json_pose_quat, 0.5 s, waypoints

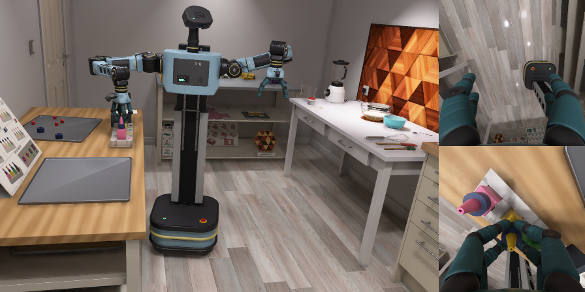R 420 -305 957, 0 2 -100, -56 -83 -1, 4, tips 19 -9 130, 19 11 129, -19 13 130, -19 -13 130. L 388 419 1123, 0 0 -100, 0 -100 0, 112, tips 19 66 131, 19 -66 131, -19 -66 131, -19 66 131. Base. Camera 2204 143 1482, -94 2 -33, 0 100 7
{"right": {"position": [0.420, -0.305, 0.957], "rotation": [0.007, -0.956, 0.293, 0.003], "gripper": 0.004, "thumb": [0.019, -0.009, 0.130], "index": [0.019, 0.011, 0.129], "middle": [-0.019, 0.013, 0.130], "ring": [-0.019, -0.013, 0.130]}, "left": {"position": [0.388, 0.419, 1.123], "rotation": [0.000, 1.000, 0.000, -0.001], "gripper": 0.112, "thumb": [0.019, 0.066, 0.131], "index": [0.019, -0.066, 0.131], "middle": [-0.019, -0.066, 0.131], "ring": [-0.019, 0.066, 0.131]}, "base": [0.000, 0.000, 0.000]}

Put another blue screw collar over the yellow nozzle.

{"right": {"rotation": [0.009, -0.997, -0.073, 0.003], "gripper": 0.031, "thumb": [0.019, -0.025, 0.131], "index": [0.019, 0.025, 0.131], "middle": [-0.019, 0.024, 0.131], "ring": [-0.019, -0.023, 0.131]}, "left": {"position": [0.388, 0.419, 1.124], "rotation": [-0.001, 1.000, 0.000, -0.001]}, "base": [0.000, 0.000, 0.001]}
